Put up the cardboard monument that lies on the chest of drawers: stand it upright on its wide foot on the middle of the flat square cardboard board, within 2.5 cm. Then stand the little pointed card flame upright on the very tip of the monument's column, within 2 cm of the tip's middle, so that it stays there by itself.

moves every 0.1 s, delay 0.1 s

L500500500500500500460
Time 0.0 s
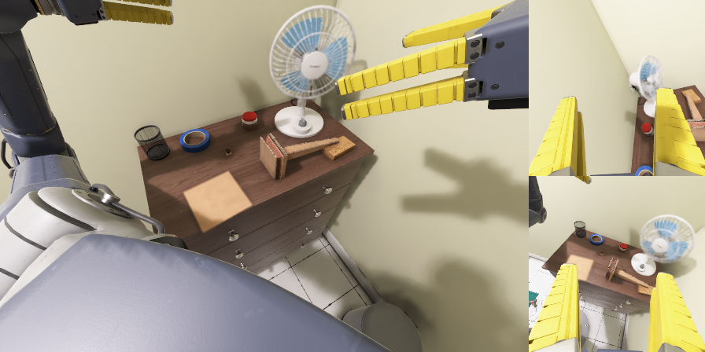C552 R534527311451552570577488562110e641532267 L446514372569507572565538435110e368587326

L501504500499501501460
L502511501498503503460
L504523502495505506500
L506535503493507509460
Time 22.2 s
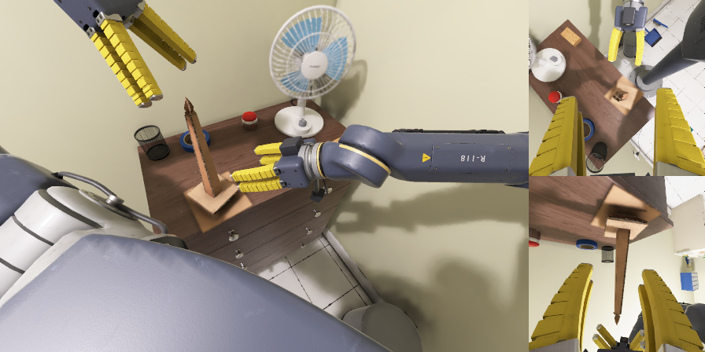C552 R490584320422551535454489412075e622553289 L457539334550586491483500402110e355529315

L483471503
L489480503
L494489502
hold
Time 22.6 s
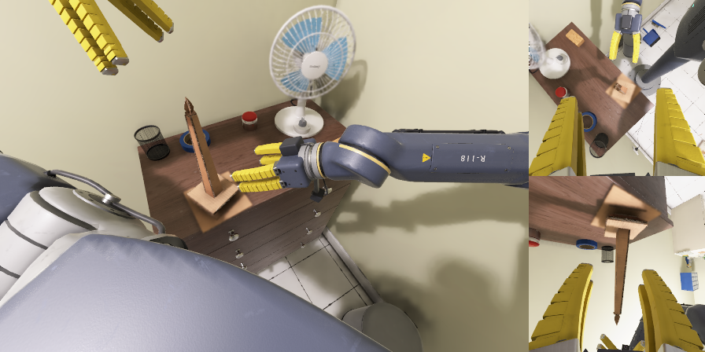C552 R490584320422551535454489412075e622553289 L450528335550586491483500402110e354525313

hold
hold
hold
hold
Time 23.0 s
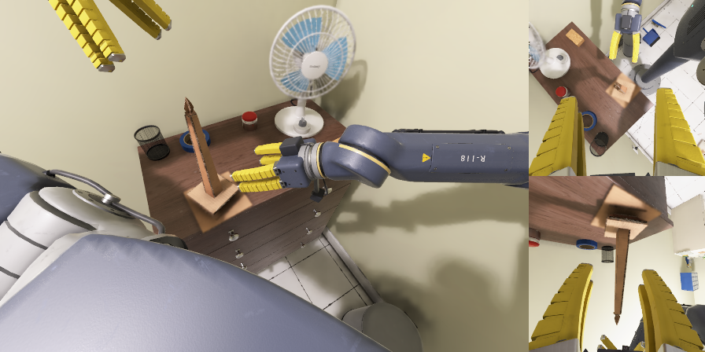C552 R490584320422552535454489412075e622553289 L450528335550586491483500402110e354524312

hold
hold
hold
hold
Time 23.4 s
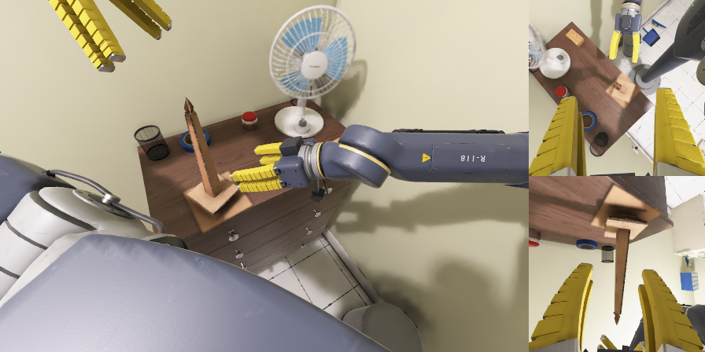C552 R490584320422552535454489412075e622553289 L450528335550586491483500402110e354524312

done
